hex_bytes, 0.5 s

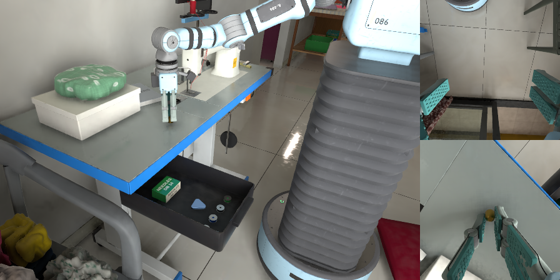R -106 416 821, 3 100 0, 21 0 -98, 14. L 514 269 302, 0 100 0, 91 0 -41, 120. Camera 552, 3 52 85, 100 -6 0

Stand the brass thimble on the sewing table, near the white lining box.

8077FB84A8007F5806FFF800800800800800800000
